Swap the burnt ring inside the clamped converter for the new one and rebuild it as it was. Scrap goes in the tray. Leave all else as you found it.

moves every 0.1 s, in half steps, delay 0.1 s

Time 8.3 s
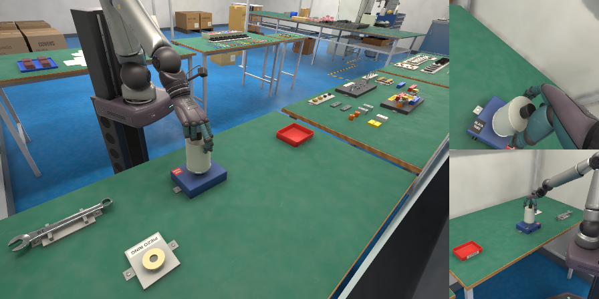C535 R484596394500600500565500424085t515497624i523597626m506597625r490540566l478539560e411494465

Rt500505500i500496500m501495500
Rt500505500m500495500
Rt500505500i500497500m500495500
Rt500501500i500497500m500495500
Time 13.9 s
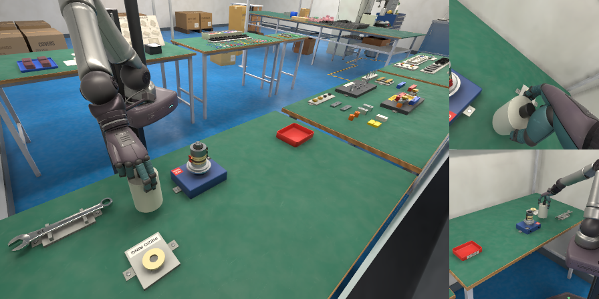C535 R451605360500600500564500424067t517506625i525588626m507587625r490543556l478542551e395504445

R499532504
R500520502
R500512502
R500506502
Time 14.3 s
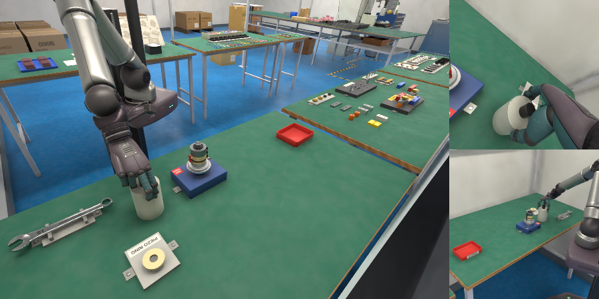C535 R451612360500600500564500423067t517506625i525588626m507587625r490543556l478542551e395507441

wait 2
R498500502t502545490i497475497m499477495
Rt500516499i499492500m500492499
Rt500499500i500501500m500501500
Rt500497500i501503500m500503500
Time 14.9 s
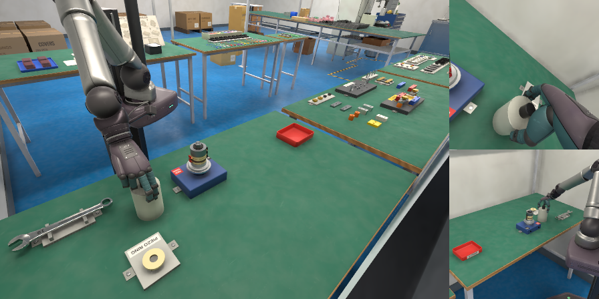C535 R451612360500600500564500424069t516505625i524589626m507588625r490543556l478542551e395507440

Rt500496499i500505500m500505500
Rt500483498i500515499m500517500r500498504l500498503
Rt499487499i499514499m500514500r500499504l500499503
Rt499494500i499506500m500505500r500498507l501498506
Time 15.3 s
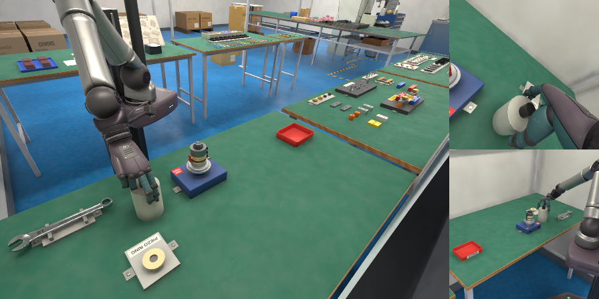C535 R451613360500600500564500423093t516493624i525601626m507600626r490542558l478541552e395507440

R500496502t499503501i499496501m499497500l500499504
R500482502t499504501i500495501r500500504l500500503
R500466502t499503500i500497500r500500502l500500502
R500448502r500500502
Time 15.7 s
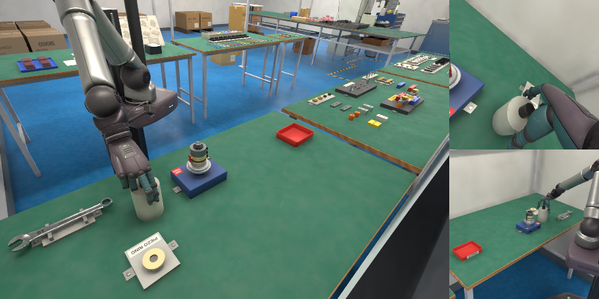C535 R451611360500600500564500423092t515493624i524600626m506600626r490541564l478540557e395507440

R500438502t500501500e496482532
R500440502r500500502l501500501
R500448502r500500501
R500464502
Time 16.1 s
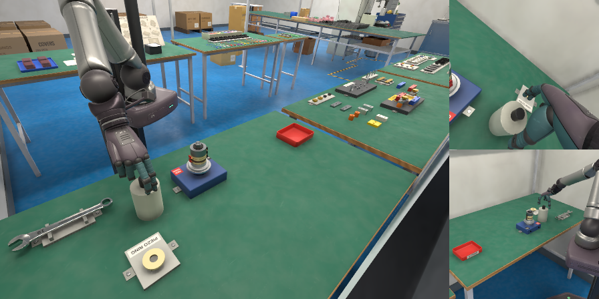C535 R451602360500600500564500423090t515494624i524599625m506600626r490540566l479540559e395504445

R500476502l500499501
hold
hold
R500498502
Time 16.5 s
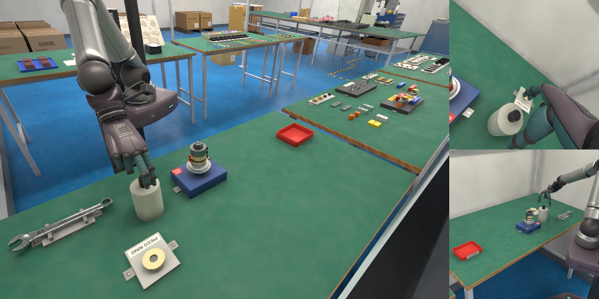C535 R451598360500600500564500423090t515494624i524599625m506600626r490540566l479539560e395503448

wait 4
R502498502
hold
hold
hold
R478506495t500506500i500494500m500495500
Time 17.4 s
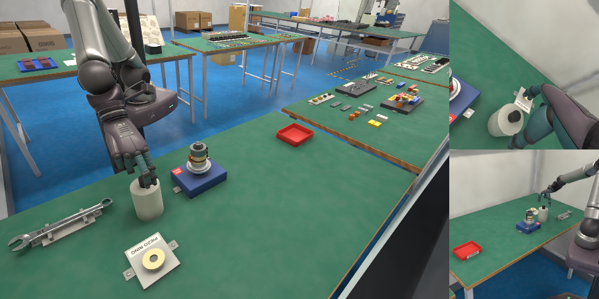C535 R451598360500600500564500423090t515494624i524599625m506600626r490540566l479539560e395503448

R453516487t500512500i500488500m500489500
R420528477t500511500i500489500m500489500
R399536468500498500500t500510500i500489500m500489500
R384540462t500511500i500489500m500488500
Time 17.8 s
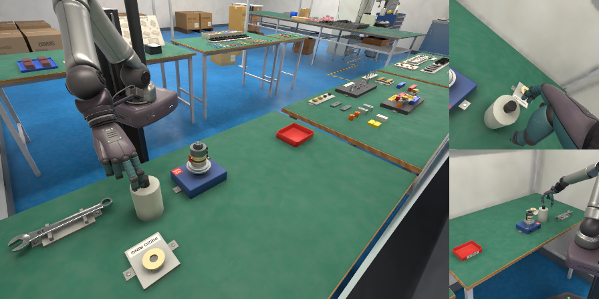C535 R443601358500600500564500423068t515505625i524587626m506589626r490540566l479539560e391504446

R377542459t500510500i500489500m500488500
R373544458t500509500i500488500m500488500
R372546460t500509500i500494500m500494500
R376544461t500504500i500495500m500494500
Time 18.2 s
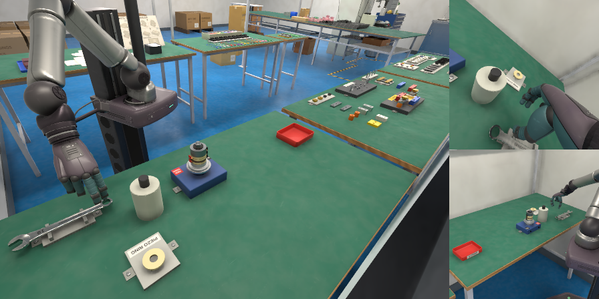C535 R424607351500600500565500424045t515516625i524575626m506576626r490540566l479539560e378512442

R388544464t500503500
R413548472t500503499i500497499m500497499
R442552482t501514497i499493498m500493497r500500498l500501498
R469544492t500502500i500501500m501500500r500499500l501500500
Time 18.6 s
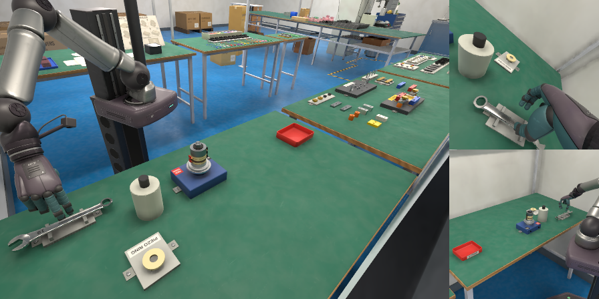C535 R403616344501600500565500424032t515522624i524569625m506570625r490540566l479539560e367521439

R488530498i500502501m500502501r500500501
R496516499r500500501l500500501
Rm500501500
hold
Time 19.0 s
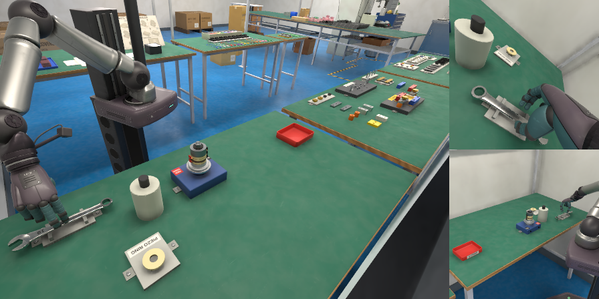C535 R401622344500600500565500424032t515524624i524570626m506570625r490540566l479539560e364525437

hold
hold
R502498502
hold
R504498503
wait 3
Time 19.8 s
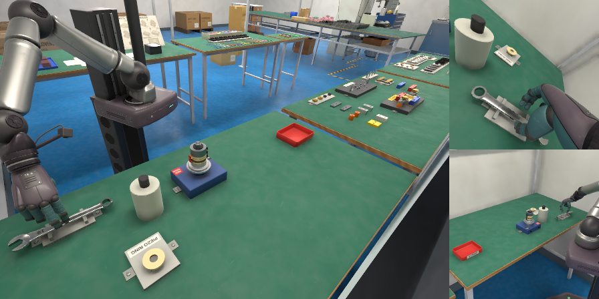C535 R401622344500600500565500424032t515524625i524570626m506570625r490540566l478539560e364525437

R500512502
R502524502500500502500
R502532502
R502530502
R500524502
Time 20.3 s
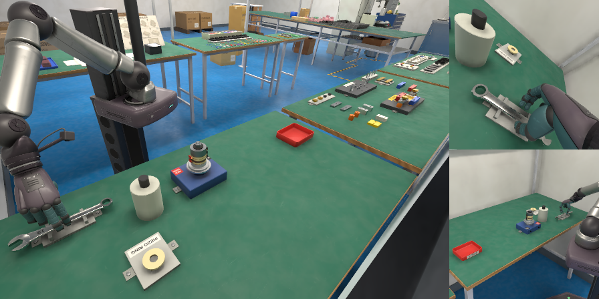C535 R401625344500600500565500424032t515524625i524570626m506570625r490540566l478539560e364527436

R500516502
hold
hold
hold
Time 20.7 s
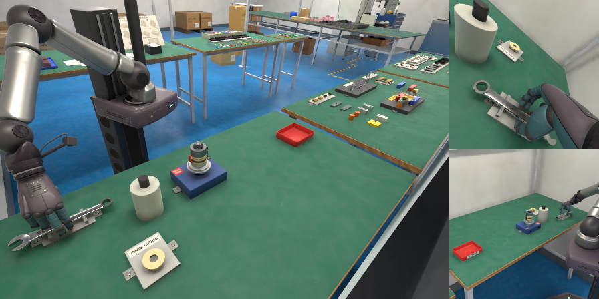C535 R401629344499600500565501424032t515524625i524570626m506570625r490540566l478539560e363528434

hold
hold
R502500502
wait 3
Rt500506500i500494500m500495500
hold
Rt500506500i500494500m500495500
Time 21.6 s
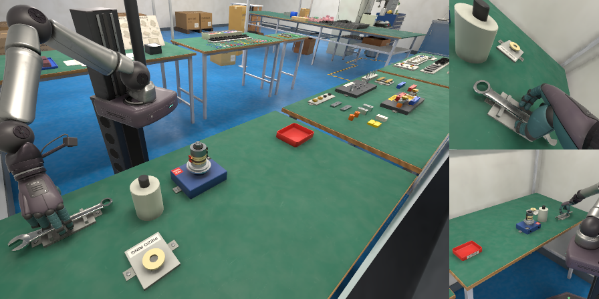C535 R401629344499600500565500424027t515526625i524567626m506568625r490540566l478539560e363529434

Rt500505500i500494500m500495500
Rt500499500i500494500m500495500
Rm500495500
Ri500499499m500495500
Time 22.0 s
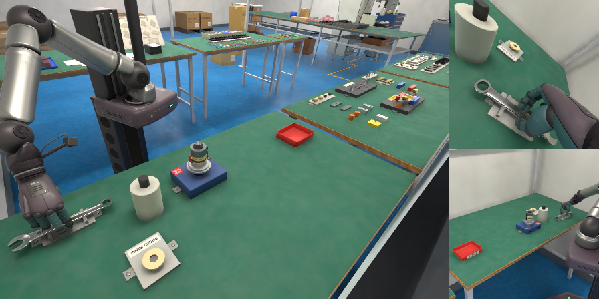C535 R401629344499600500565500424018t515528625i524561626m506562625r490540566l478539560e363529434

Rm500495500
Rt500505499i500497499m500499499
Rt501511498i499494499m500498498r500500498l501500499
Rt501515496i499492498m499496497r500500497l501500497
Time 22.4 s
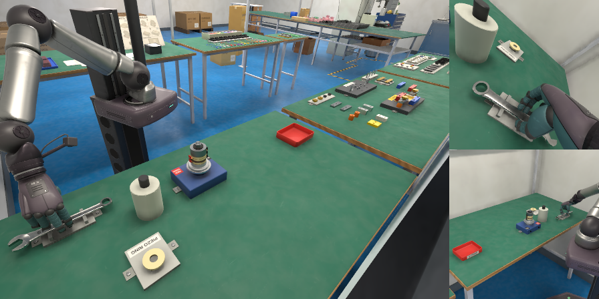C535 R401629344499600500565500424017t515527625i524559625m507559626r490540566l478539560e363529434

Rt501515496m499494498
R500496500i499492498r500500497l501500497
R500486500r500500497l501500497
R500470502m500494497r500500497
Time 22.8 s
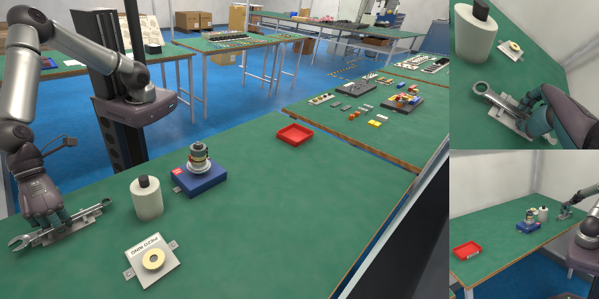C535 R401629344499600500565501424015t515529625i524559626m506560626r490540562l479539556e363529434

R502444502498502500500i498492497r500500497l500500498
R505422505498504500500t502514496r500500497l500500498
R519400511500508500500
R534386517500510500500r499501498l500501498
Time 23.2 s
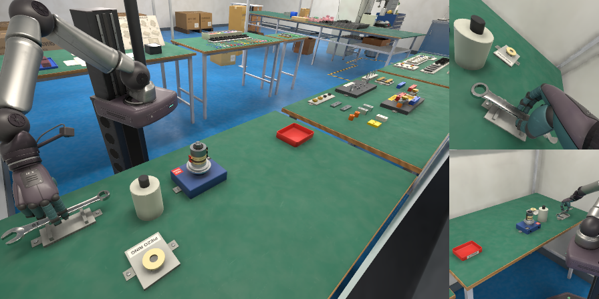C535 R401619344500600499564500423015t514529625i524558626m506559625r491540559l479539553e365524437

R559386526500514500500e576416549
R578398535500520500500
R599422544500522500500r500501499l500501499
R610442550500524500500
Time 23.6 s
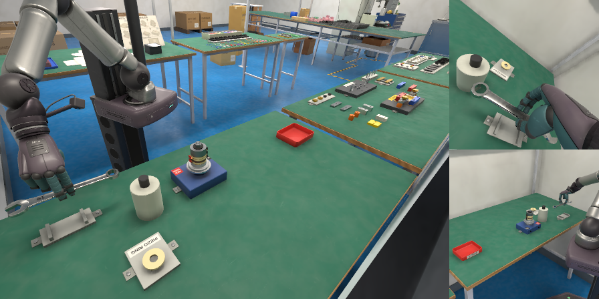C535 R409603347500600500558500419015t514529625i524558626m506559625r490541557l479540552e376511445

R618462555500524500500
R623474558500522500500r500502499l500501499
R625482558500522500500
R625486558500522500500
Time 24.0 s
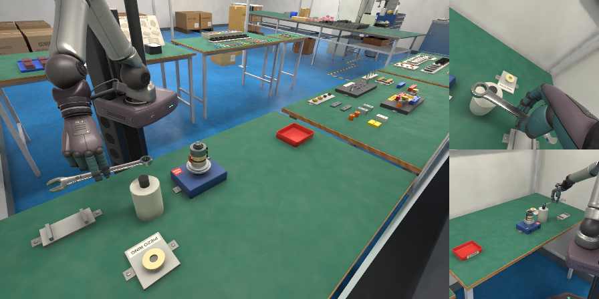C535 R432595357499600500545500411015t514529625i524558626m506559625r490542556l478542551e394500454

R625486558500522500500
R625486558500522500500
R627486558500522498500
R627486558500522498500
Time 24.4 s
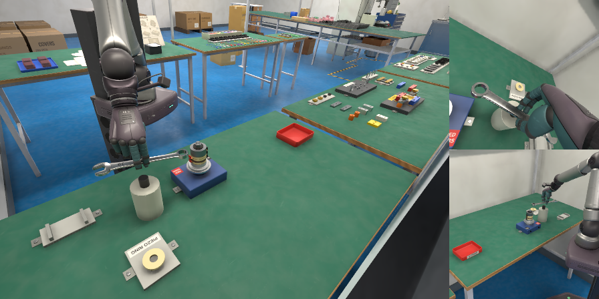C535 R453593367499600500533500405015t514529625i524558626m506559625r490543556l478542550e411496461

R627486558500520498500
R627484558498520500500
R627486556498522500500
R627486556500522500500
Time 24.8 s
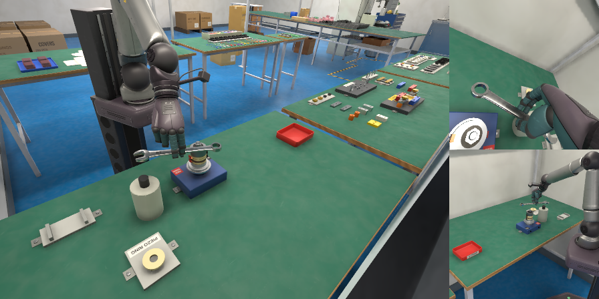C535 R475591376499600500521500402015t514529625i524558626m506559625r490543556l478542550e422495466

R625486558500522500500
R625486558500522498500e556514490
R625486558500522498500
R622490555500522498500
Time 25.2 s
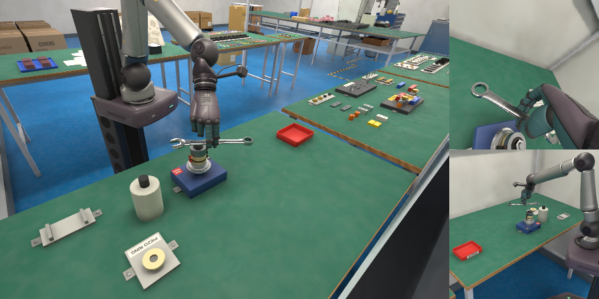C535 R497589385499600500508500400015t514529625i524558626m506559625r490543556l478542550e432496466

R608500549500520500500
R589514543500518500500
R562532531500514500500
R538544519500510500500
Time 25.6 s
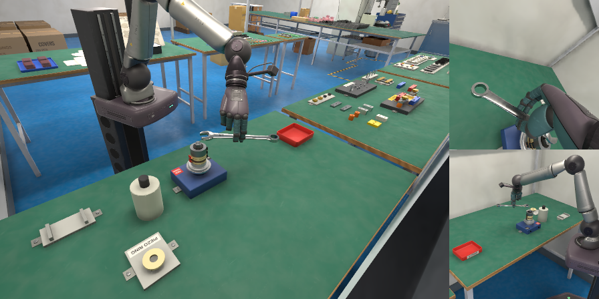C535 R515590393499600500496500400015t515529625i524558626m506559625r490543556l478542550e443500464

R517542508
R504530503
R500516502500502498500
hold
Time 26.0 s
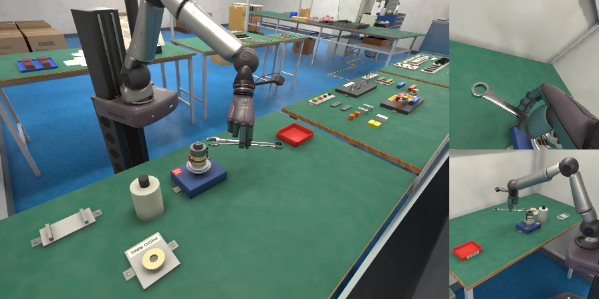C535 R519597395499600500493500400015t515529625i524558626m506559625r490543556l478542550e450504462

R498500500
hold
Rt503514496i498491497m500495498
hold
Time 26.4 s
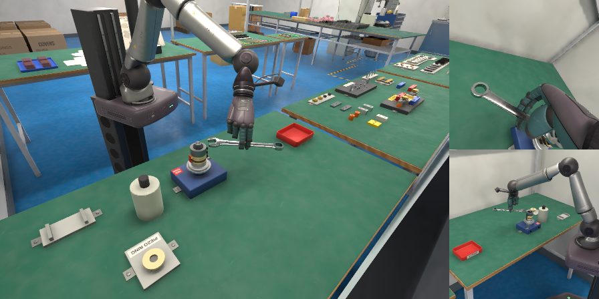C535 R519597395500600500492500400015t515529625i524558626m506559625r490543556l478542550e450504462

hold
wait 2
R496498499
R494498499
hold
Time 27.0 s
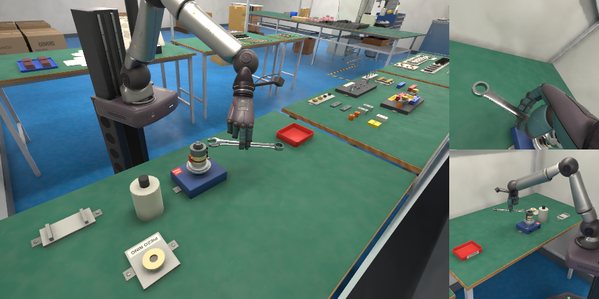C535 R519597395500600500492500400015t515529624i524559626m507559625r490543556l478542550e450504462

hold
hold
R488500496496502501500
R479500493492504501500
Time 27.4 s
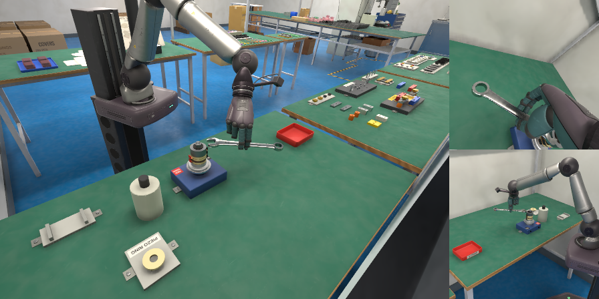C535 R518597395500600500492500400015t515529624i524559626m507559625r490543556l478542550e450504462

R473500492492504501500
R475500494
R480500497
R486500498
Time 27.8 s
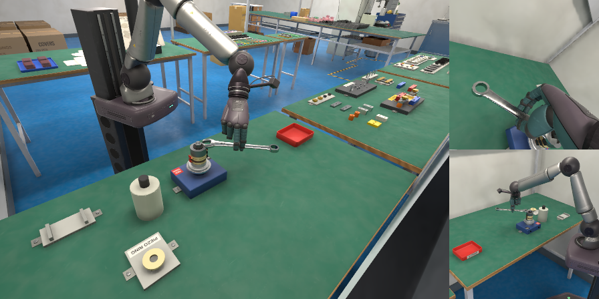C535 R515598394499600496490496401015t515529624i524559626m507559625r490543556l478542550e449503464

R490498499
R490498499
R490496499
R488498498
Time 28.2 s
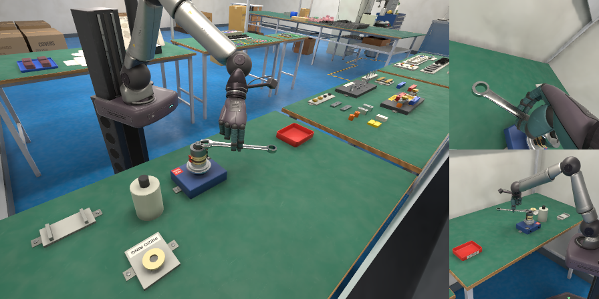C535 R513598393499600496490496401015t515529624i524559626m507559625r490543556l478542550e448503464

R490496499
R490498499
hold
Rt501513496
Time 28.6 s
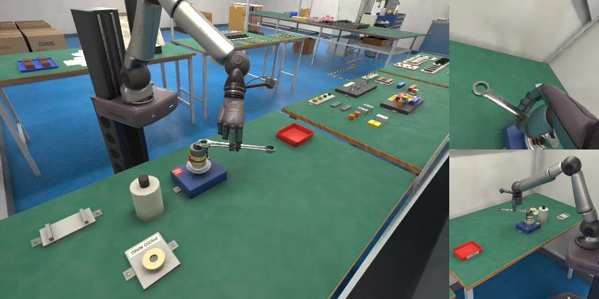C535 R512598393499600496490496401015t515529624i524559626m507559625r490543556l478542550e447502464

hold
hold
R494498499498500500500t502521494i498487495m499492497l500500501
R488498498t503528490i497484493m499489495
R484498498t503529490m499489495
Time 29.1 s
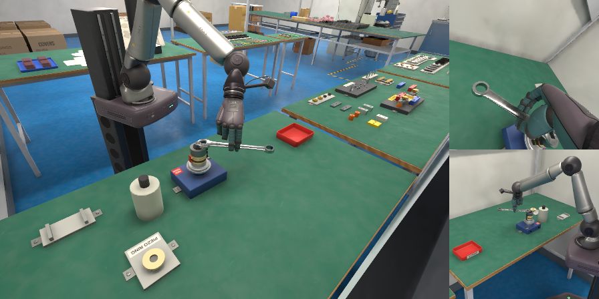C535 R511598393499600495490495401015t515529624i524558626m506559625r490543556l478542551e447502464

R484498498t503529489i497483493m499488494
R486500498
R488500498l501500500
hold
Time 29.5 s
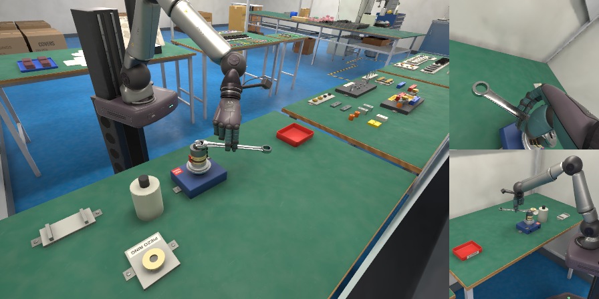C535 R509598393499600495490495401014t515529624i524558625m506558625r490543556l478542551e446501465

R494496499500498500500
R495496503500492500500
R497498510500488500500
R498498516500482500500
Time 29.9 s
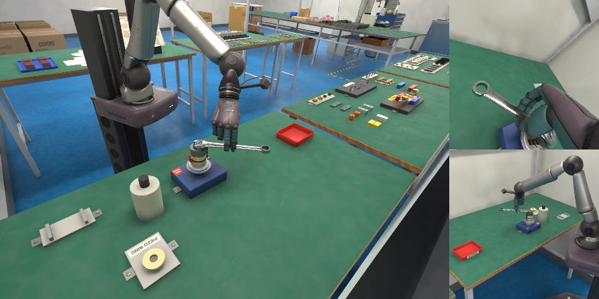C535 R508598393499600495492495400014t515529624i524558625m505558625r490543556l478542551e445501465

R497498520500478500500
R497498522500476500500
R496498528500472500500t502527490i496481492
R495498534500468500500
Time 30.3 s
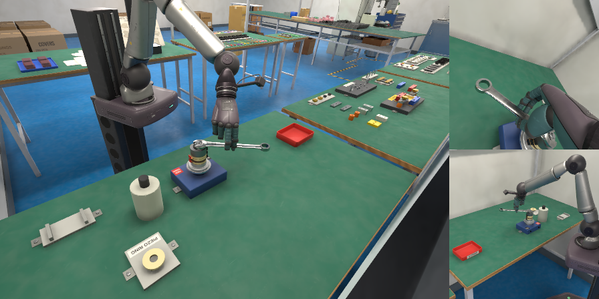C535 R508598395500600494504494400014t516531624i525560626m505560625r490543556l478542551e442499466

R495498538500464500500
R490498541502460500500
R488500545502456500500t500526491i495479491
R484500544500452500500
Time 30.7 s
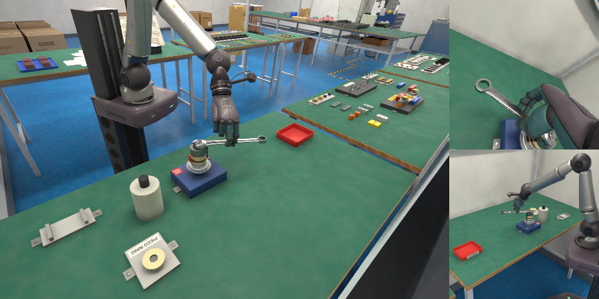C535 R507598400501600495525494403014t516531624i525560626m505560625r490543556l478542551e437497469

R480498542500450500500
R476498539500450500500
R475498535500452500500
R473500533500452500500
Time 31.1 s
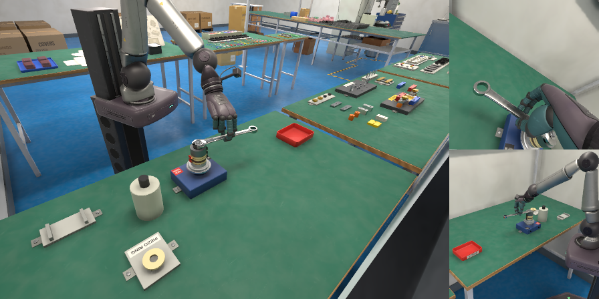C535 R505598407502600495551495414014t515530625i523559626m505559625r490543556l478542551e429494472

R472500530500452500500
R468498528500454500500
R468498526500454500500
R467498522500456500500e444500480
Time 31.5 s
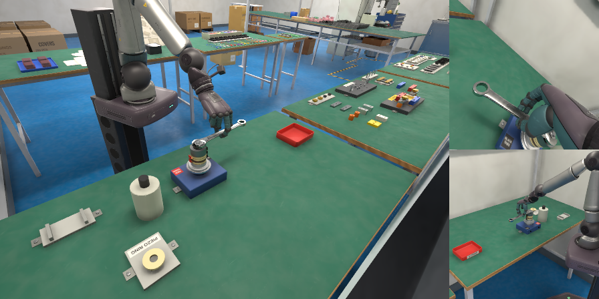C535 R500598413503600496573495432014t514530625i523558626m505559625r490543556l478542551e421493472

R467498518500458500500e445502476
R468498516500458500500e443506472
R466498515500456498500e436510465
R462498513500454498500
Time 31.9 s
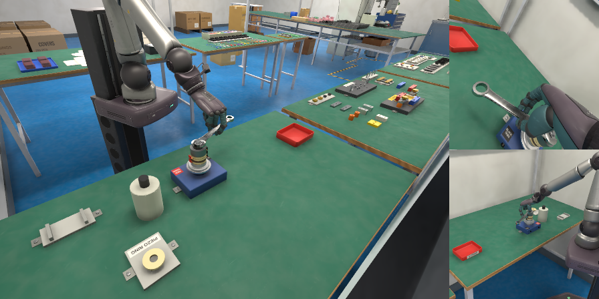C535 R495598416503600497588496452014t514530625i523558626m505559625r490543556l478542551e412493469

R460496511500452498500
R458496508500452498500
R457494506500452498500
R459494502500454498500
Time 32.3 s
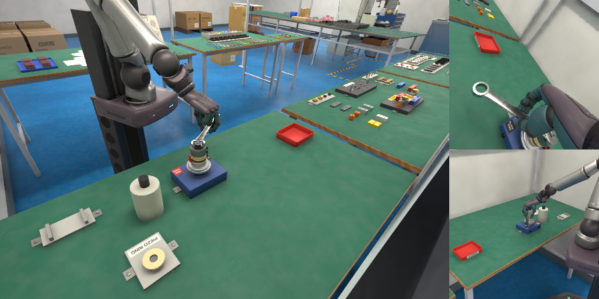C535 R489598419505600498597495478014t514529625i523558626m505559625r490543556l478542551e400496461

R462496501500458500500
R468498498500464500500
R474498496500472500500
R482498498500480500500t502528489m500488495
